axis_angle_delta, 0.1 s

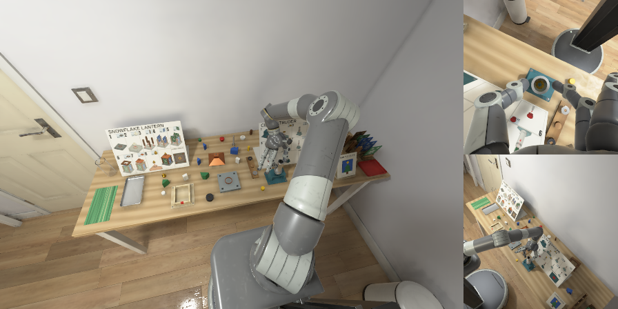R 516 -251 940, -47 -19 -86, -37 93 0, 45, tips 0 -35 176, 30 123 159, 0 33 178, -30 124 157. Camera 15 140 1698, 62 -14 -77, -22 -98 0

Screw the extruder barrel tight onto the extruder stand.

position: -0.1 -0.1 -0.1; rotation: 0.32 -0.66 0.68 8.8; gripper: 4.5; thumb: 0.0 -0.1 0.0; index: 0.0 0.3 -0.3; middle: 0.0 0.0 0.0; ring: 0.0 -0.1 0.0
